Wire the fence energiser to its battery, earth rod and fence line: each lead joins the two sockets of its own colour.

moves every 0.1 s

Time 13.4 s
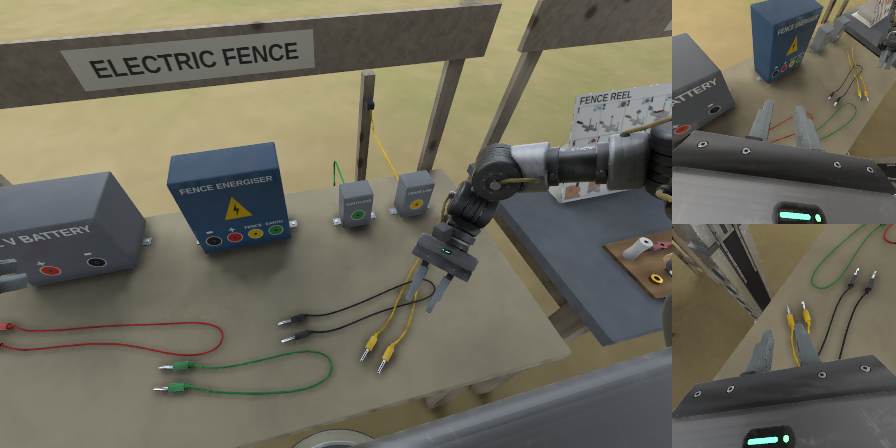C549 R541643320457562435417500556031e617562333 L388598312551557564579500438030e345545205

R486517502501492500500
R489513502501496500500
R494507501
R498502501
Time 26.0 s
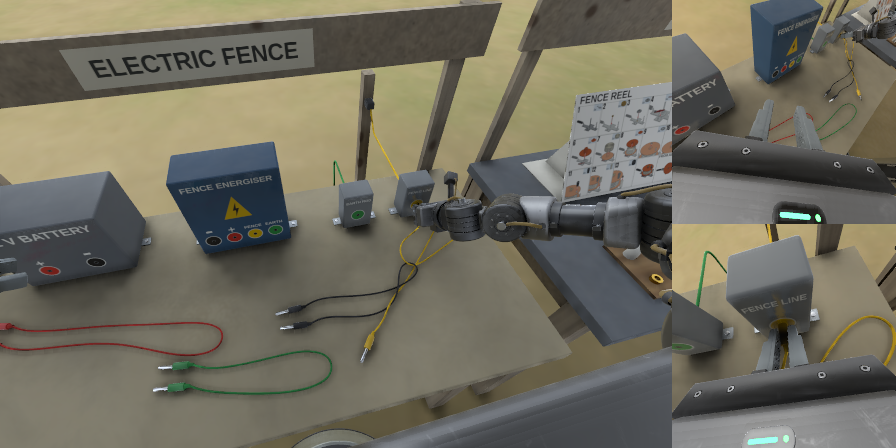C549 R558658400482564575597500524015e624583321 L388598313551557564579500438030e344546205

R500499498 L500500498
hold
L500500500
hold
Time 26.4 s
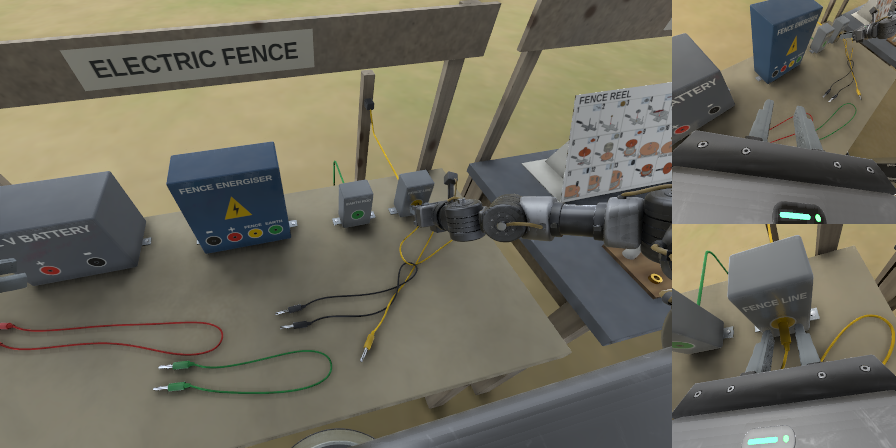C549 R558658400482563575597500524031e624583322 L388598313551557564579500438030e344545206

hold
R500499500
hold
R501496497
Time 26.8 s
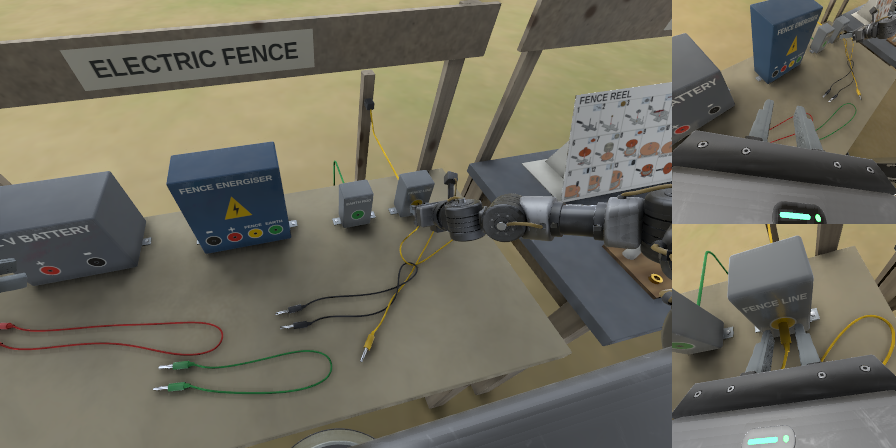C549 R558658400482563575597500524031e624583322 L388598313551557564579500438030e344545206

R502488489
R502481481501498500500
R498481478501491500500
R496485479500485500500
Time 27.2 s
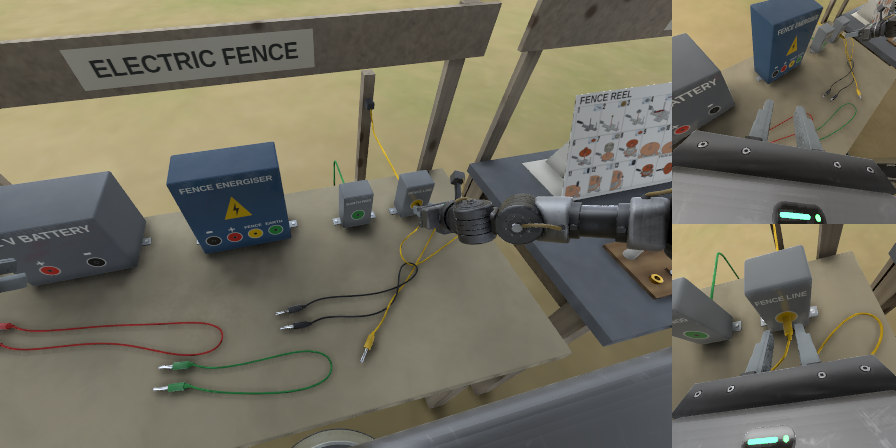C549 R558651393478563575596500529031e630579318 L388598313551557564579500438030e344545206

R493489481500482500500
R491493482500482500500
R490494482500481500500
R491495481500481501500
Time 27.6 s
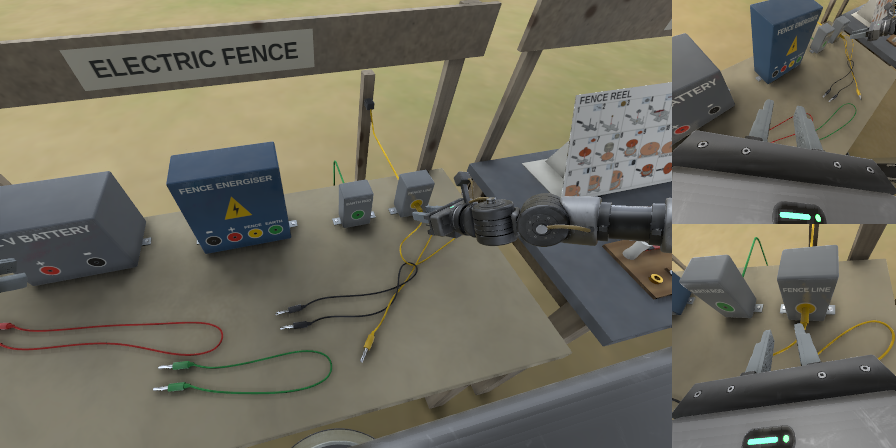C549 R555648386462563568587500550031e635575313 L388598313551557564579500438030e344545206

R490496480500481501500
R489498480500481500500
R488499481500481500500
R488500482500481501500 L500500501
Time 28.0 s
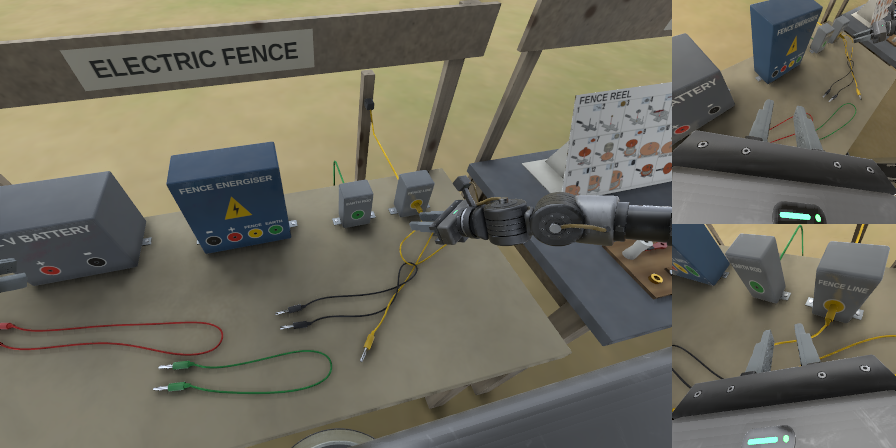C549 R550646377442562552567500574031e638573311 L388598313551557564579500438030e344545206

R488500481500481500500
R488501480500481500500
R488501481500481500500
R488501481500481501500
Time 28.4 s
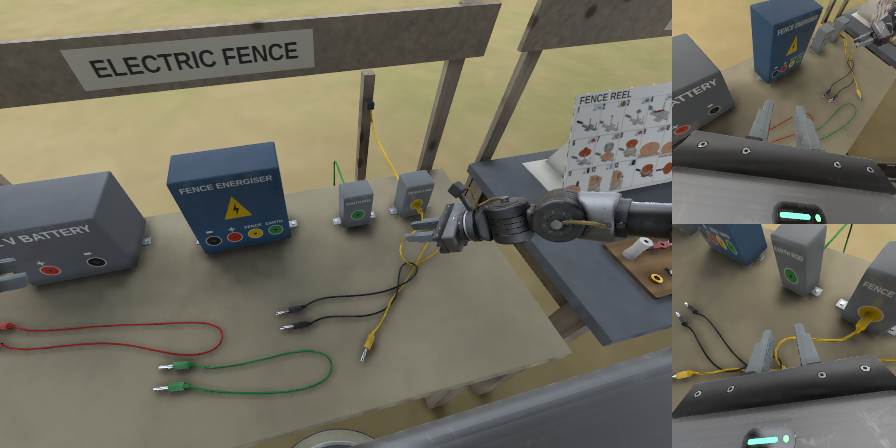C549 R545647369430562534544500590031e638572311 L388598313551557564579500438030e344546206

R488500481500481501500e495496508 L500500499
R488501481500482500500
R488500481500482500500
R489501479499481500500 L500500500
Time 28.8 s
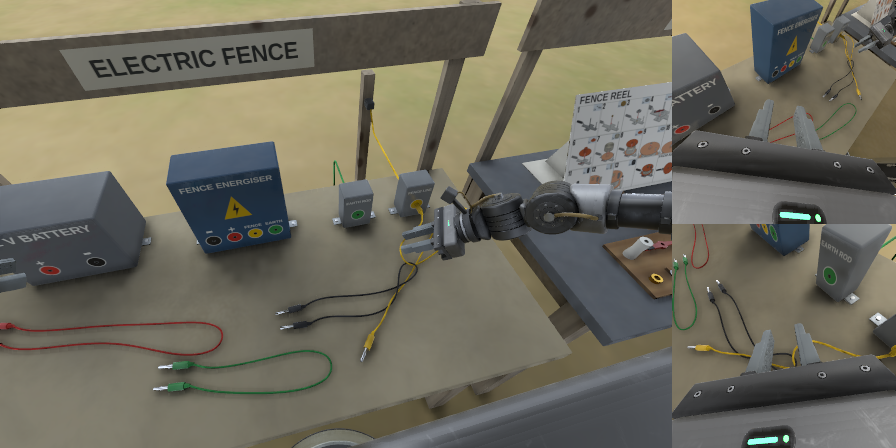C549 R541647361423562517521500598031e635571315 L388598312550557564579500438030e344545205

R490501480500481500500
R490501481500481500500
R490501480500481500500
R490501480500481500500
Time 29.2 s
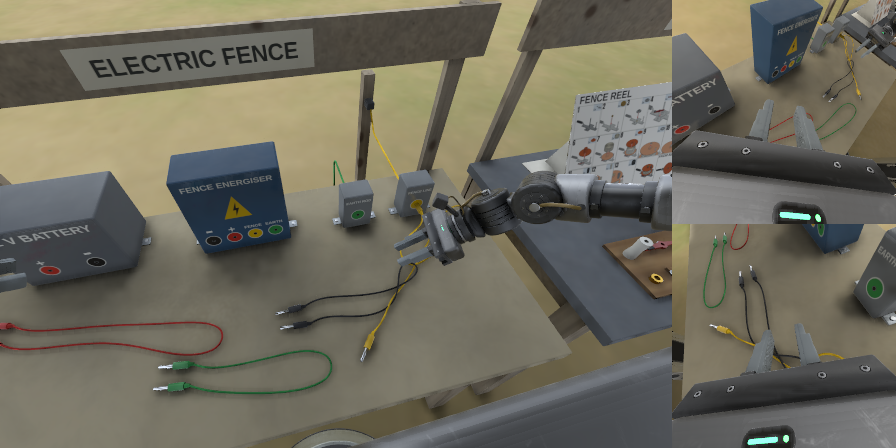C549 R536647352422562492490500599031e631571319 L388598312551557564579500438030e344545205

R490501480500481500500
R490502479499481500500
R491502480499481500500
R492503481500481500500
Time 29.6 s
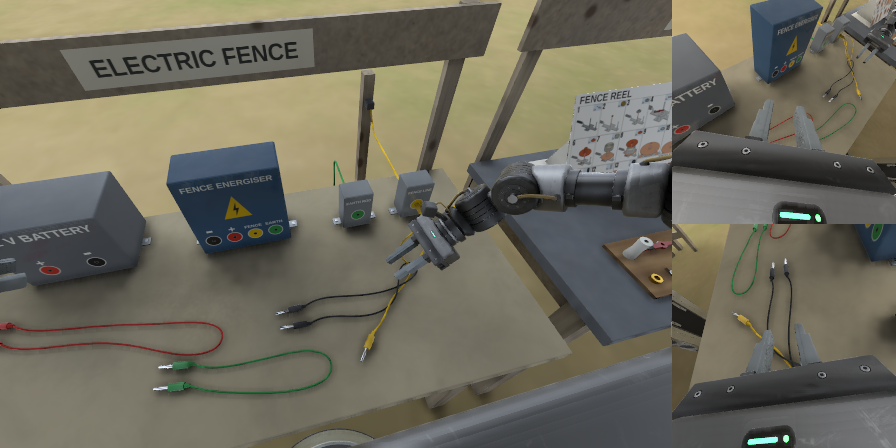C549 R532648343427561470463500593031e624570326 L388598313551557564579500438030e344545206

R492504481500481500500
R493505480500481500500
R493506482500481500500
R494507482499481500500
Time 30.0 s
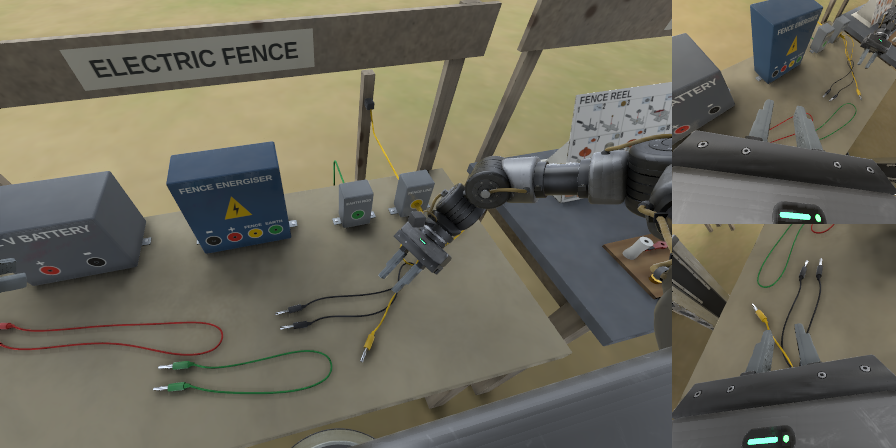C549 R529650335437561451438500579031e614570334 L388598313551557564579500438030e344545206

R493508483499481500500
R494509483500481500500e466496518
R495511484500482500500
R497511485500483500500 L500500500
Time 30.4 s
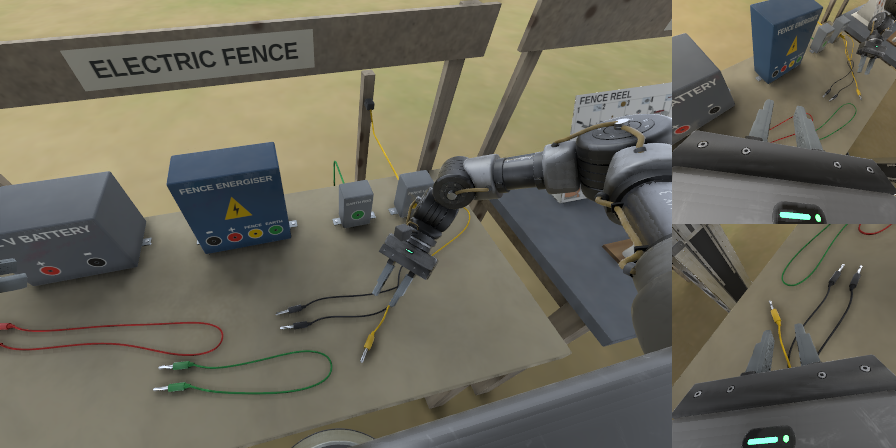C549 R526654328453560436419500559031e600570341 L388598312551557564579500438030e344545205

R498511487500484500500
R498511490500487500500
R497511491500493500500
R497510493
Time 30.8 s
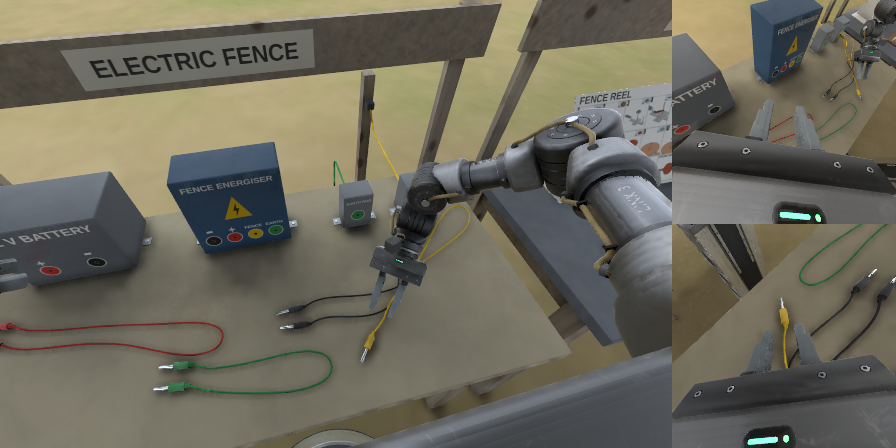C549 R525659323465560428410500544031e589571345 L388598313551557564579500438030e345546206

R499505496
R500501499500500500500
hold
hold
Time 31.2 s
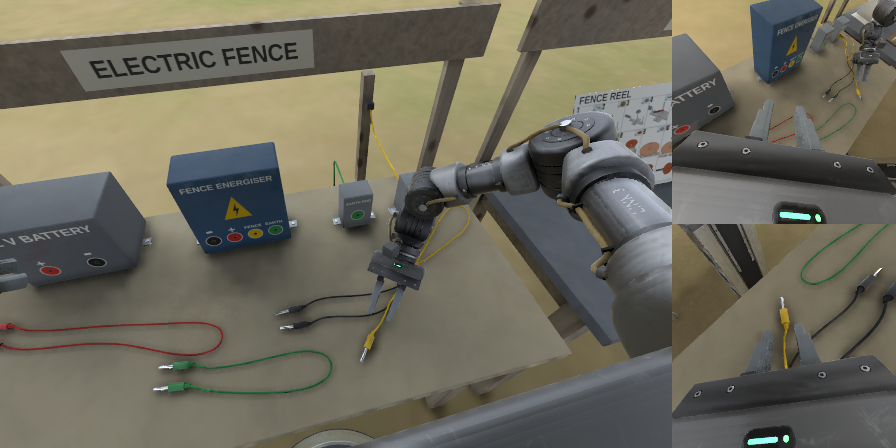C549 R524660322465560428410500543031e588572345 L388598313551557564579500438030e344546206

R493507488500499500500
R488513476
R487516473500499499500
R491515480
